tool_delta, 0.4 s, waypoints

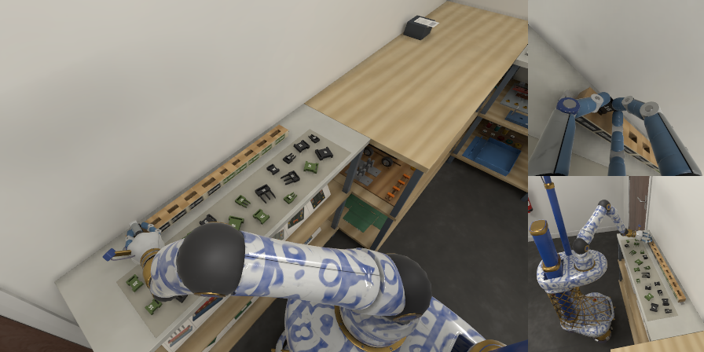R -380 721 411, -60 31 74, 62 -40 67, 14, tips 0 -19 146, 2 1 143, -19 15 150. Base. Camera 793, -2 77 64, 100 2 0

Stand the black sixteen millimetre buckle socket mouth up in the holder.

R495493502497500492486t500502500i500500500m503497499 B500500500
